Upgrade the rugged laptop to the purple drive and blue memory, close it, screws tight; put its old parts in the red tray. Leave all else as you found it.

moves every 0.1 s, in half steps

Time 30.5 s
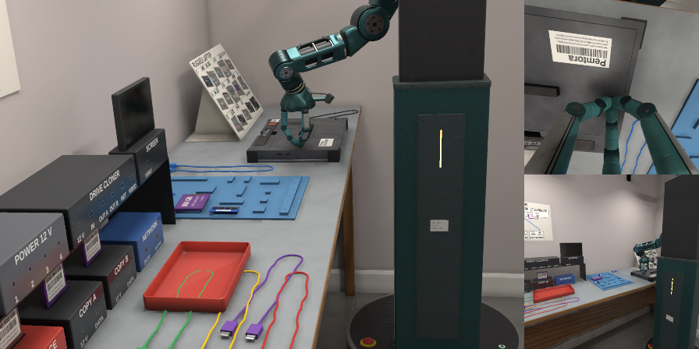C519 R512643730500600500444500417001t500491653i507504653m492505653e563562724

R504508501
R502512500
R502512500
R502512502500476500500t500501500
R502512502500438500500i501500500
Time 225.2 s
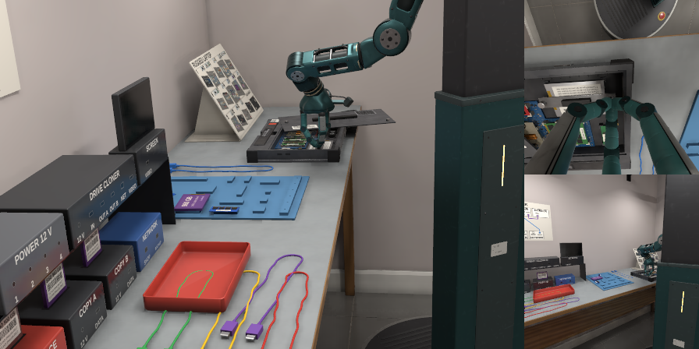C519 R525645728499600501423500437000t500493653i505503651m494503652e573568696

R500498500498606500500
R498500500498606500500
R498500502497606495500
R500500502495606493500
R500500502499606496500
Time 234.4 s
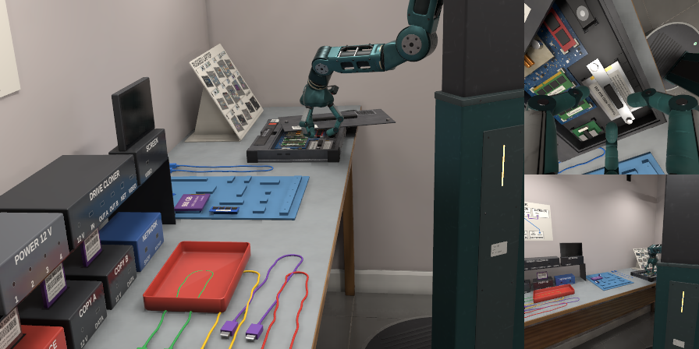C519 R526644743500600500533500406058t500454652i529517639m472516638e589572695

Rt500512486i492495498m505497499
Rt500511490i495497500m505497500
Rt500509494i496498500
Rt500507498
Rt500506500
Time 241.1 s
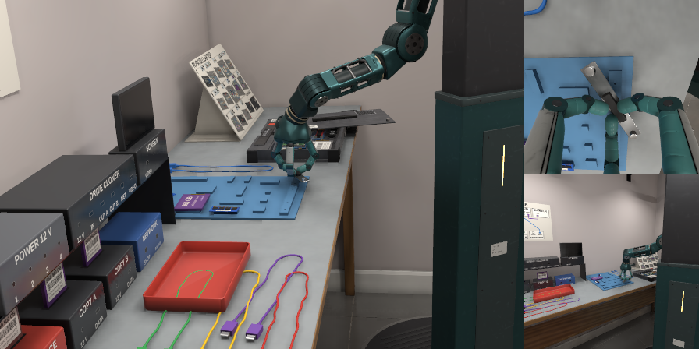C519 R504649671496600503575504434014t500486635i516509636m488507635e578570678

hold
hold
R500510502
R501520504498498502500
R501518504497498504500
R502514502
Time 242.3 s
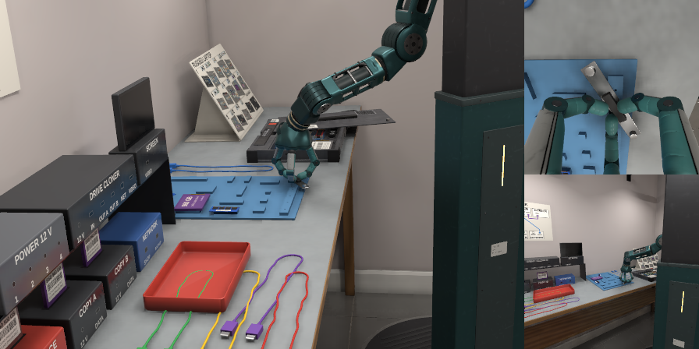C519 R504654671495600501575505434014t500486635i516509636m488507635e577570678

Rt500500499i495497497m502499498
Rt500497500i498499498m498501499
Rt500494502i502501500m494503501
Rt500493502i503502500m493504501
Rt500494502i504502501m494504502
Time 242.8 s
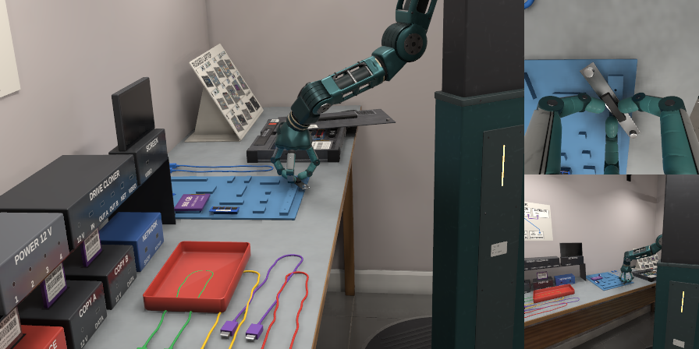C519 R504654671495600501575505434024t500480636i517510636m483510636e577570678

Rt500497500m497502501
Rt500499500
hold
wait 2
R500490500
R500476500
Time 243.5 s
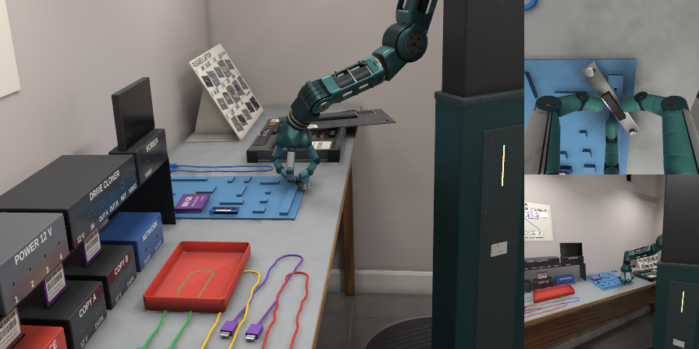C519 R504652672495600501575505434028t500478636i519511637m481511636e578570679

R500454500
R500438500
R502456500
hold
R500500500
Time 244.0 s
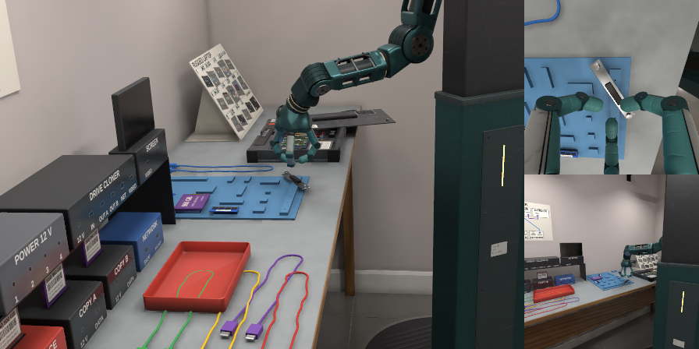C519 R505643672495600501575505434028t500478636i519511637m481511636e582571680

hold
hold
hold
R501478535498520502500t500495500i505503500m495503500
R499460569497540506500
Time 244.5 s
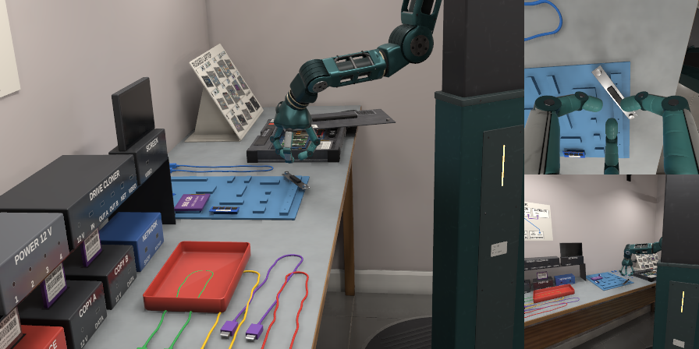C519 R504639677494600501568505427032t500475636i521512637m479512636e582571681

R500472593497552508500t500495500
R501490609497560508500
R500498617496564510500
R498500615496564510500
R501500613495564509500
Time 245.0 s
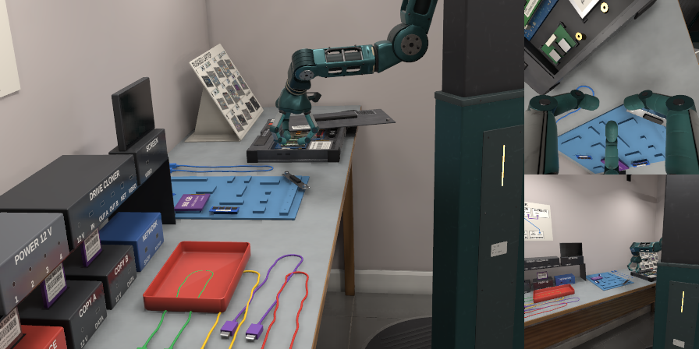C519 R504637707486599502516504401039t500472636i524514637m476514636e581571687

R500500615495564509500
R500500615492562511500
R500500615492562511500
R500498615491564509500
R499502611488562510500
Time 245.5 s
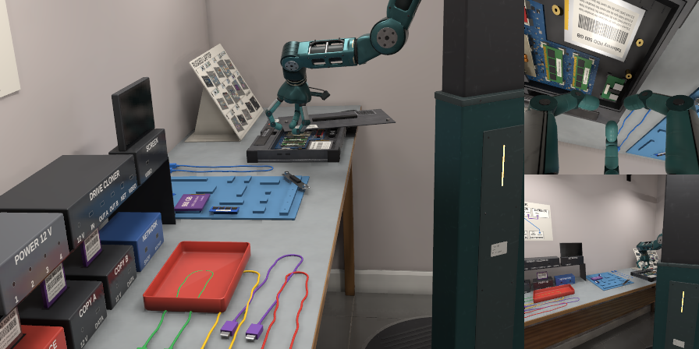C519 R504637738478597504457493410039t500472636i524514637m476514636e571567697

R499524597491552509500
R501542575493540507500
R500530540497522504500
R500508512500508500500
hold
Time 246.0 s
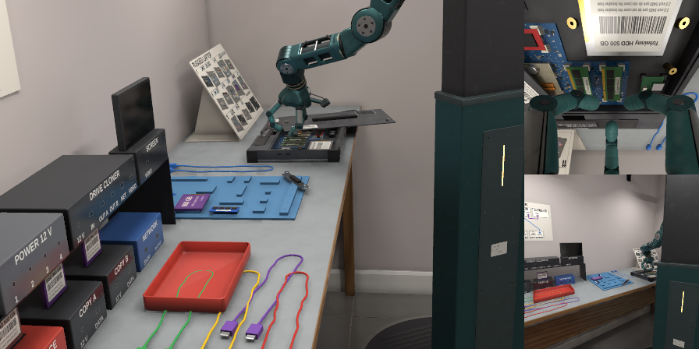C519 R504643752475597505436487424039t500472636i524514637m476514636e562561708

hold
R500500498
hold
R500512500
R502532500
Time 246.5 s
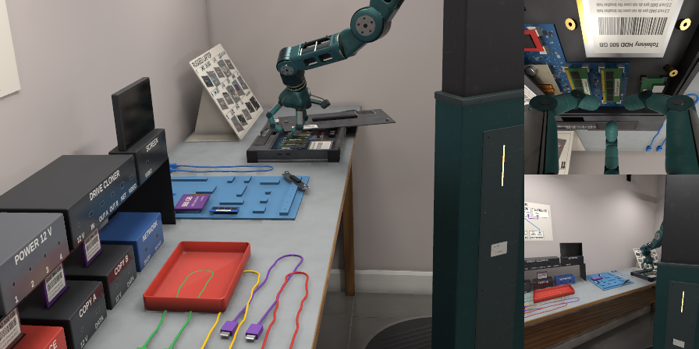C519 R504645752475597505436487424039t500472636i524514637m476514636e561560708

R502540498
R502532500
R500520500
R500508500500500502500
hold
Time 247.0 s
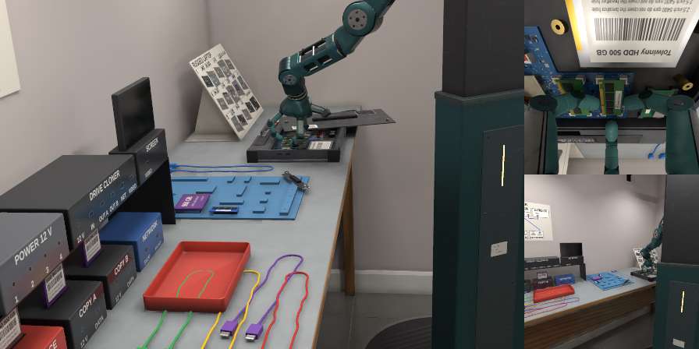C519 R504651752474596505437487424039t500472636i524514637m476514636e557556711

Rt500500501
hold
Rt500505501i495497500m504498500
hold
R500504498m504498500
Rt500499500i499500499m504498500
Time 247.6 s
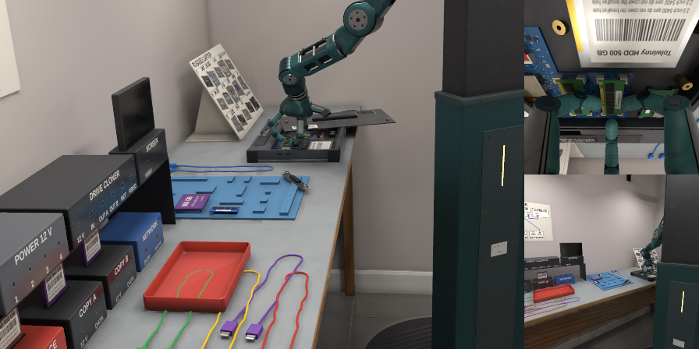C519 R504651752474597505437487424033t500475637i522513637m479512636e557557710

Rt500502498i494497497m503498498
Rt500506496i490494494m507496495
Rt500509495i487492492m510494493
Rm508495495
Rt500510495i486492491
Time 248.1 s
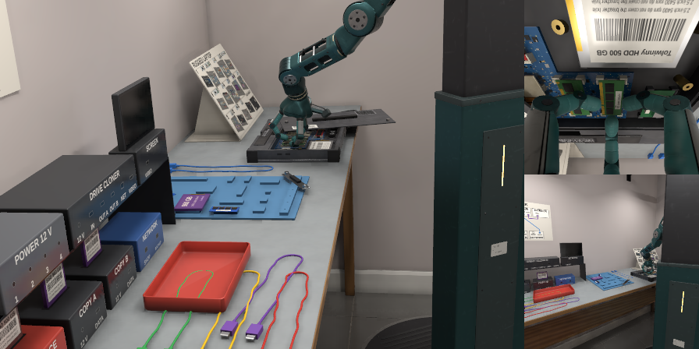C519 R504651752474597505437487424025t500475636i522513637m490506630e557557711

R500502498
R500500498m501500500
hold
R500498498
R500496498
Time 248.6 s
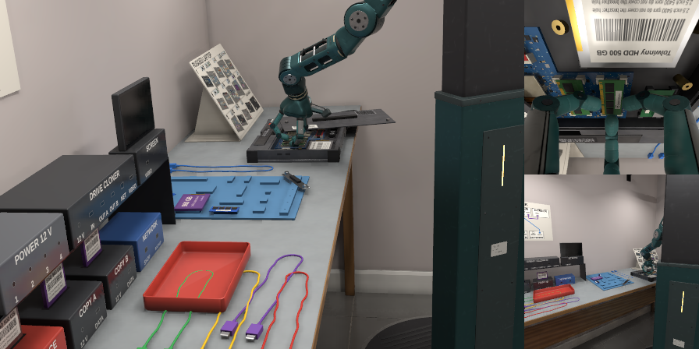C519 R504651752474597505437487424024t500475637i522513637m491505630e557557710

R500494498
R500490498
R500486498t500509495i487492491m499501501
R502484500i488493492
R500480502m498501502
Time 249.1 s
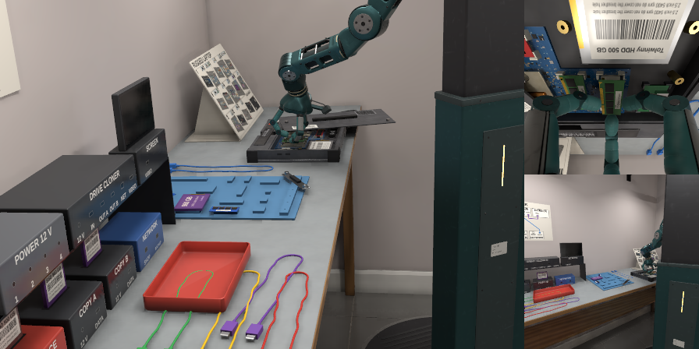C519 R505648752474596505437487424025t500475637i522512637m490506630e560559709

R500482502t500508496i488493493
hold
Ri489493493
hold
hold
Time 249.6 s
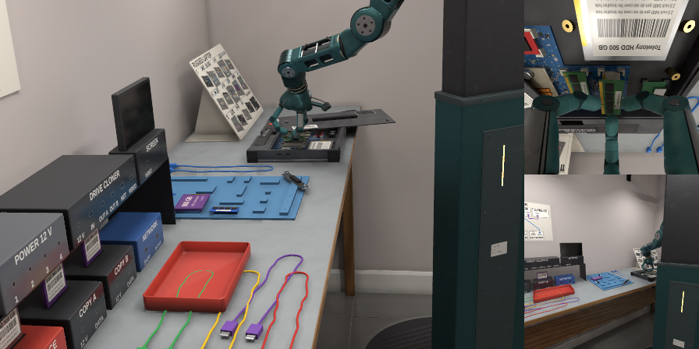C519 R504646752474597505437487424025t500475637i521512637m489506632e561560708

R502458500m499501500
R506416501500498500500
R526406504500494500500i490494493
R555414511500488498500i490493493
R584434519500484498500t500509495i489493493m501500500
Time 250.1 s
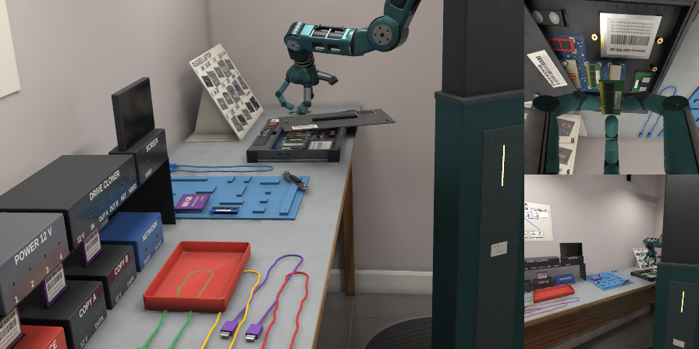C519 R513625753474597504442488420026t500474637i521512637m488507632e572566704

R607466525498478500500i489493493m501499499
R619490527498476500500t500510494i488493493
R624498525500476500500t500509494
R594498519502480500500
R543500509
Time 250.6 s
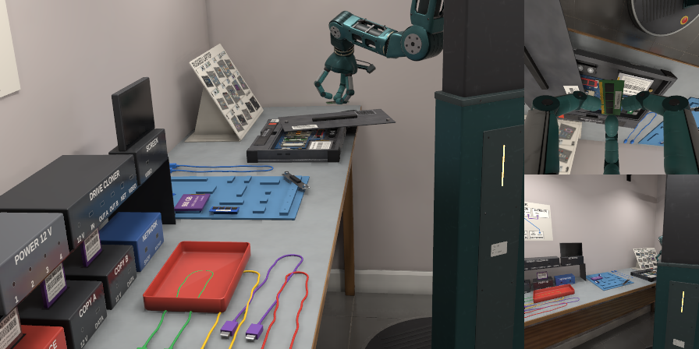C519 R541622759474596498459487410025t500475637i521512637m489506631e593573697

R508502501500498498500
R498502500
hold
B500500501
B500500506
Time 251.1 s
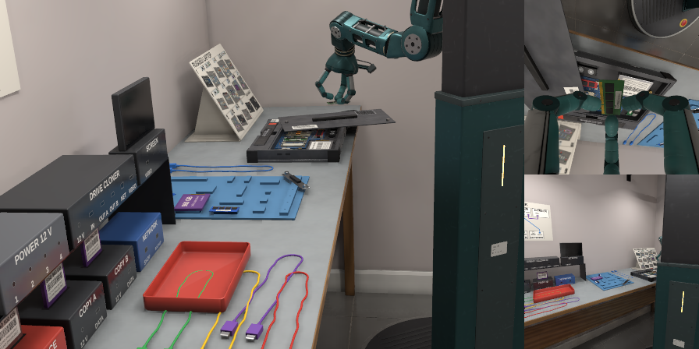C519 R540623759475597498459487410025t500475637i521512637m489506631e593573697

B500500513
B500500520
R498500500 B500500527
B500500534
B500500540
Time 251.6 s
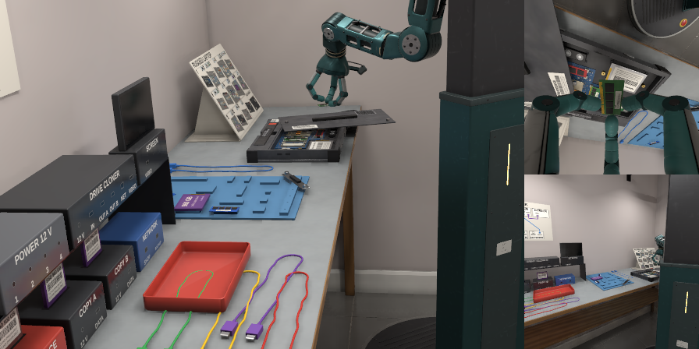C519 R532623752475597495468487406025t500475637i521512637m489506631e591573695

B500500545
B500500550
Rt500509495i489492493 B500500556
R498500498i489492493 B500500561
Ri489492493 B500500566
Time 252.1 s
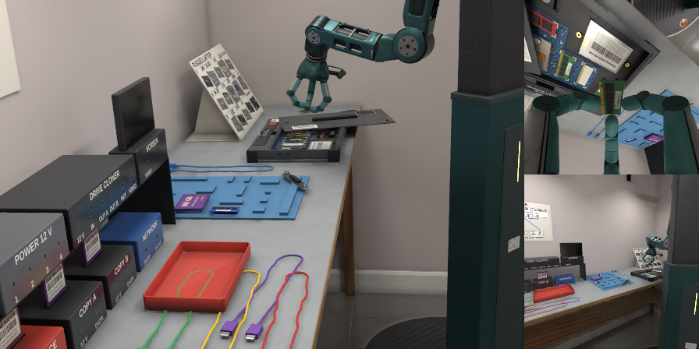C519 R516623733476597490488487402025t500475637i521512637m489506631e586573691

Ri489492493 B500500569
Ri489492493 B500500573
Ri489492493 B500500576
Ri489492493 B500500578
Ri489492493 B500500580
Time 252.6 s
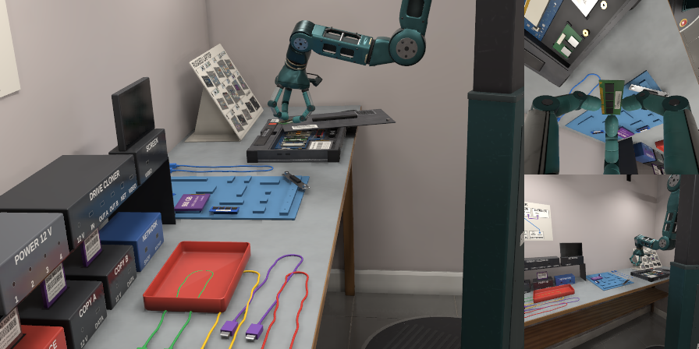C519 R501623704480597484516487402025t500475637i521512637m489506631e580573684

Ri489492493 B500500583
Ri489492493 B500500584
Ri489492493 B500500584
Ri489492493 B500500583
Ri489492493 B500500583
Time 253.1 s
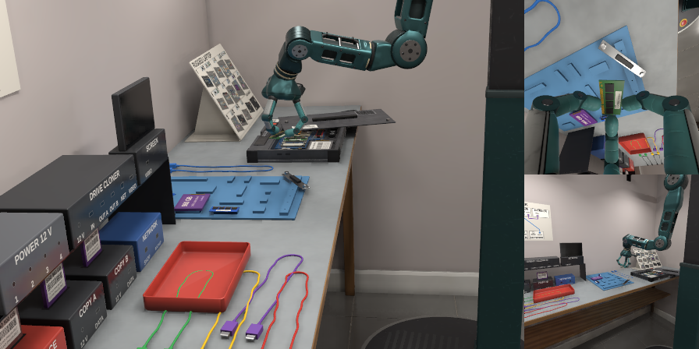C519 R496623668486597479546487412025t500475637i521512637m489506631e577573674

Ri489492493 B500500582
Ri489492493 B500500580
Ri489492493 B500500577
Ri489492493 B500500575
Ri489492493 B500500571
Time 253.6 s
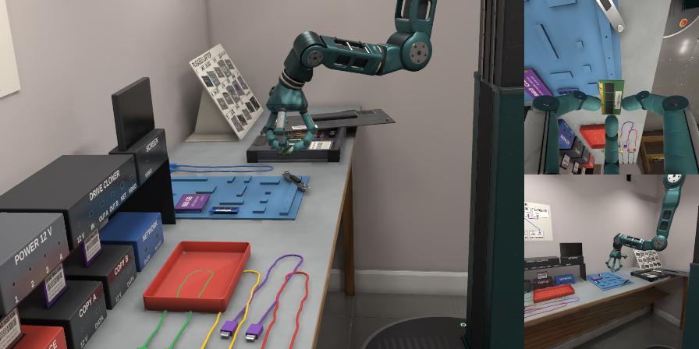C519 R501623634493597476570487430025t500475637i521512637m489506631e577573664

Ri489492493 B500500567
Ri489492493 B500500562
Ri489492493 B500500558
Ri489492493 B500500553
Ri489492493 B500500547
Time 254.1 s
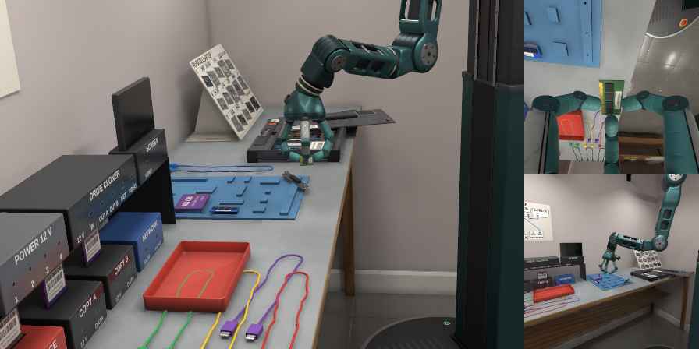C519 R511623611499597475584487448025t500475637i521512637m489506631e579573656

Ri489492493 B500500541
Ri489492493 B500500535
R498500502i489491493 B500500529
Ri489491493 B500500522
Ri489491493 B500500515
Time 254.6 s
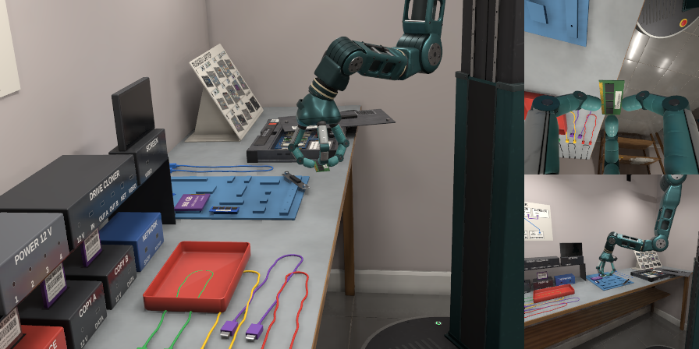C519 R518623600502597475590487457025t500475637i521512638m489506631e580573652

Ri489491493 B500500509
Ri490491493 B502500506
Ri490491493m500500501 B513500513
Ri490491493 B528501529
Ri490491493 B542502545
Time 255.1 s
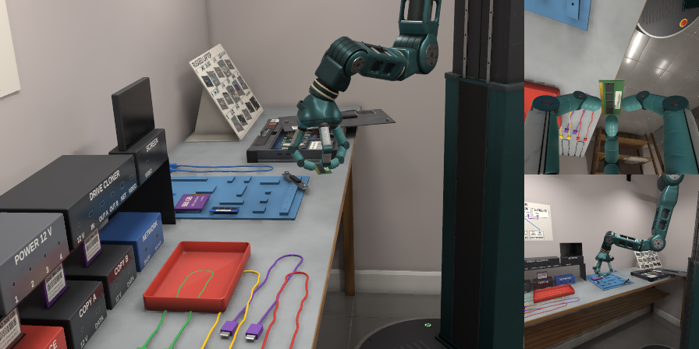C519 R518622594502597474592488462025t500475637i521512638m489506632e576573649

Rt500508495i490492493 B550502553
Ri490492493 B553502554
Ri490492493m499500500 B550502552
Ri491492493 B540502544
Ri491492493 B526501528
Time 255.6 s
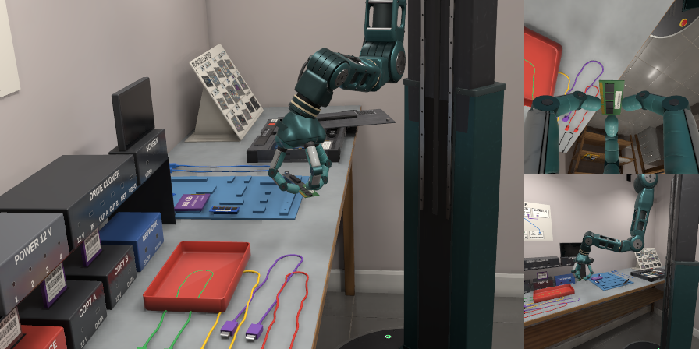C519 R508623563509597476597487482026t500475637i521512638m488507632e557573631

Ri490492493 B510500510
Ri490491493
Ri490491492m501500499
R501498504t500509495i490491492
Ri490491492
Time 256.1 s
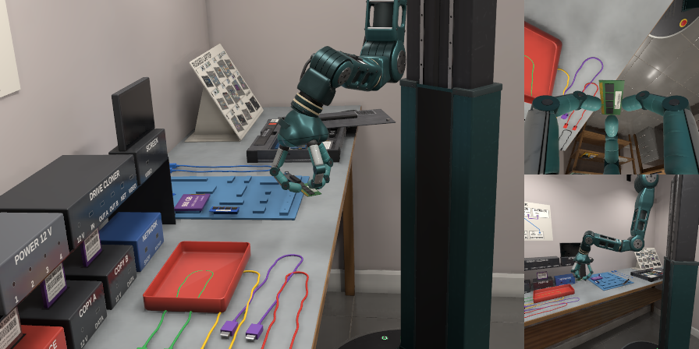C519 R509623563508597476598487483026t500475637i521512637m489506631e555573629

Ri489491493
Ri489491492
Ri489491492
Ri489491492
Ri489491492
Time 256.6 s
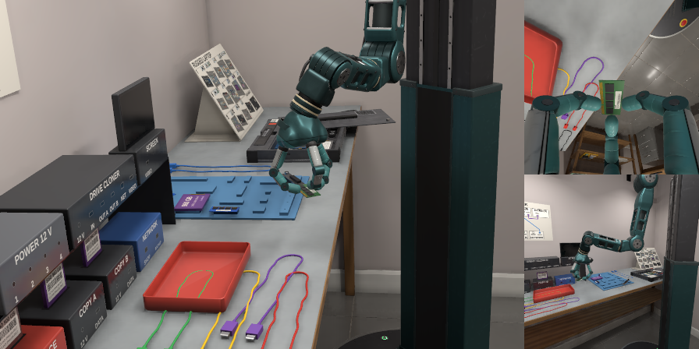C519 R508623563508597476598487483025t500475637i521512638m489506631e555573630

R488498496i489491492
R446492485i489491492
R402484477i489491492
R385480474500502500500i489491492
R383480474i490491492
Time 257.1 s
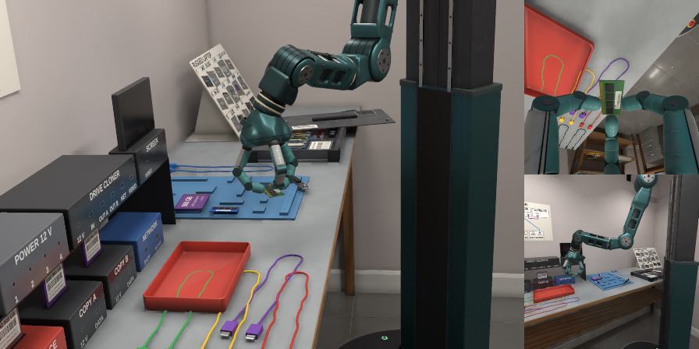C519 R488619558509597476597487482025t500475637i521512638m489506631e545569620

R385480474i490491492
R386480476i490491492
R387480474i490490492
R396480476500502502500i489490492
R439488487i489490492
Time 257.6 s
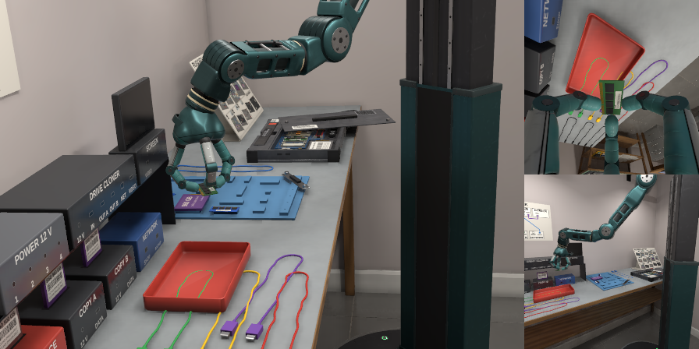C519 R458614552509597476597486481025t500475637i521512637m489506631e522555606

Ri490490492
Ri490490492
R504498501i490490492
Ri490490492
Ri490490492
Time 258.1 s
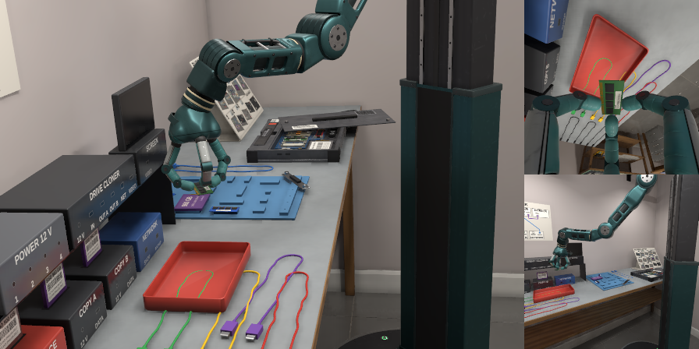C519 R458614552508597476597487481025t500475637i521512637m489506631e520554605

R498502498i490490492
Ri490490492
Ri490490492
Ri490490492
R500500500i490490492
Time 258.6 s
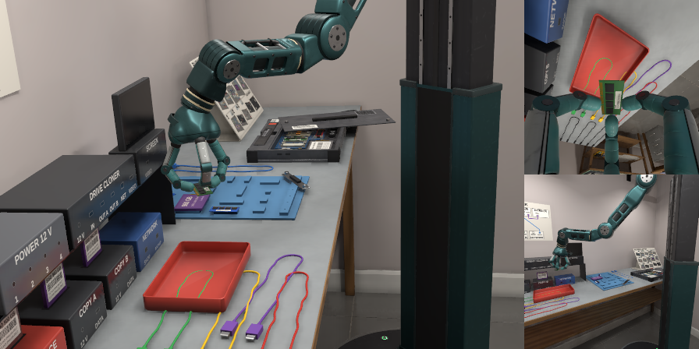C519 R458614551508597476597487481025t500475637i521512637m489506631e520553605

Ri490490492
R498504500i490490492
R500514500i490490492e500516502
R500528500i490490492e502534502
R500542500i490490492e502544502
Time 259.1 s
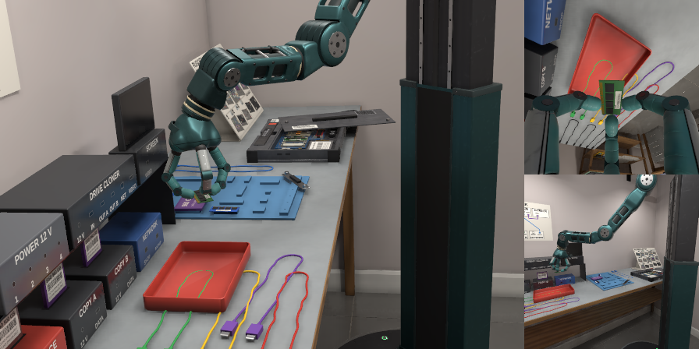C519 R457618551508597476597487481025t500475637i521512637m489506631e520557605

R500552500i490490492e500544500
R500554500i490490492e500544500
R500548500i490490492e500544502
R500544500i490490492e500544502
R500542500i490490492e500544502
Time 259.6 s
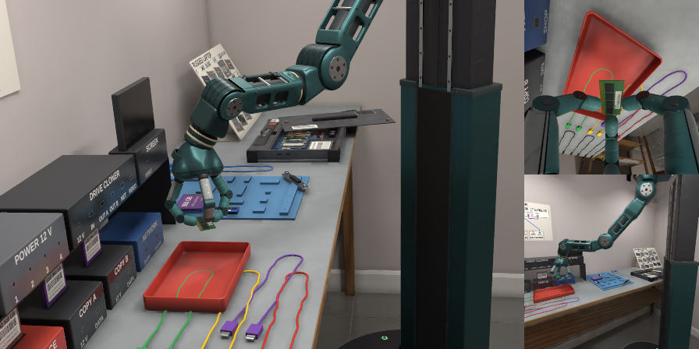C519 R457633551508597476597487481025t500475637i521512637m489506631e520569605

R500542500i490490492e500544502
R500544500i490490492e500544502
R500542500i490490492e500544502
R500536500i490490492e502544502
R500524500i490490492e502538502
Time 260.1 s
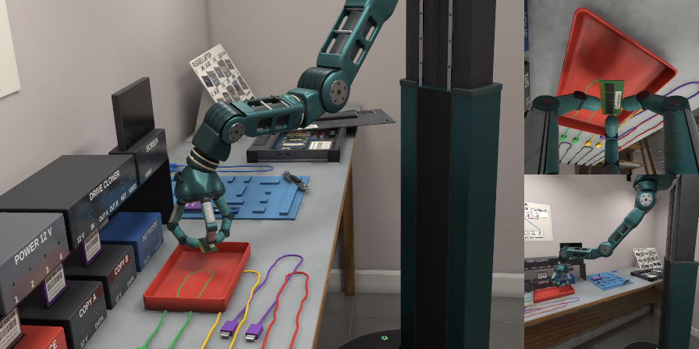C519 R457644551508597476597487481025t500475637i521512637m489506631e520581605

Ri490490492
Ri490490492
Ri490490492
Ri490490492
Ri490490492
R502502500500502500500i490490492
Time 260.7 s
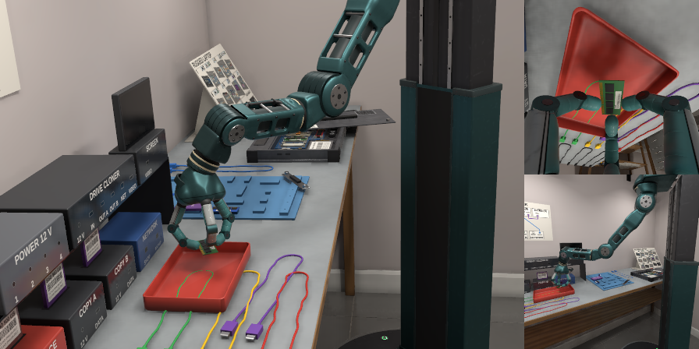C519 R457644551508597476597487481025t500475637i521512637m489506631e520584605

R508512499498510500500i490490492
R512522498498516500500i490489492
R510532500500512500500i490489492
R504536499i490489492
R500536500i490489492
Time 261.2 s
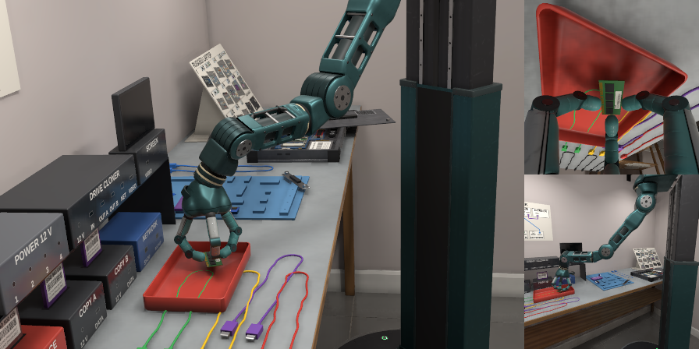C519 R459652551506596474595487473025t500475637i521512637m489506631e522584605

R498530500i490489492
R500522500i490489492
R500512500i490489493
R500506500i490489493
R500502500i490489492
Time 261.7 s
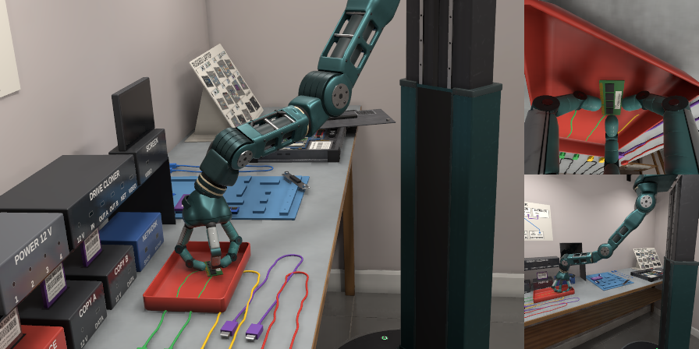C519 R459656551506596474595487473025t500475637i521512638m489506631e521583604

Ri490489492
Ri490489492
Rt500506497i493493495
Rt500502499i498498499
Rt500499500i501500500m499500500
Rt500498500i501501500m498501500
Rt500497500i502501500
Rt500497500i503502500m497502500
Rt500496500i506503501m496502501
Ri506503501
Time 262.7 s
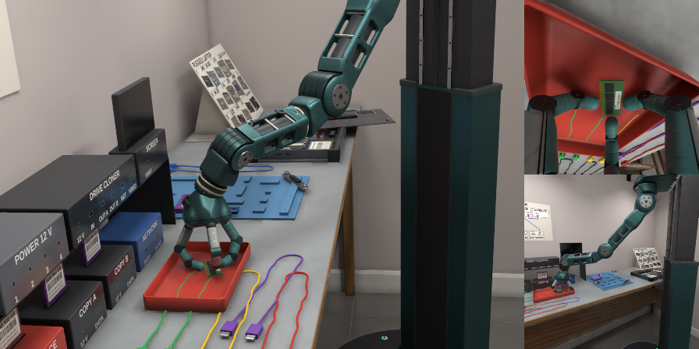C519 R459656551506597474595487473032t500471637i523514637m486508631e521583604

Rt500497500i505503501m498501500
Rt500502500i500500499m491505505
hold
Ri498499500
hold
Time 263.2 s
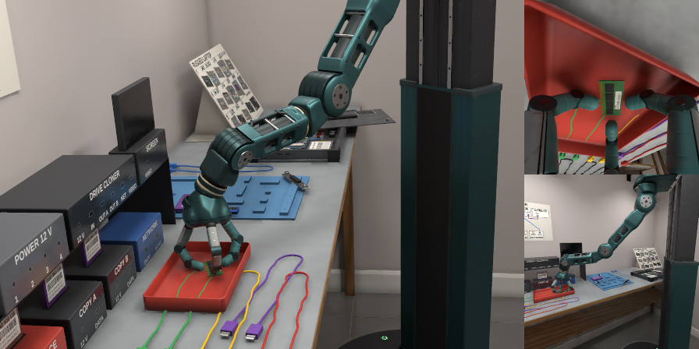C519 R459656551506597475595487473040t500472637i525515636m477513636e521583604

R500496500t500501500
R500484500
R500466500
R500440500
R500428500
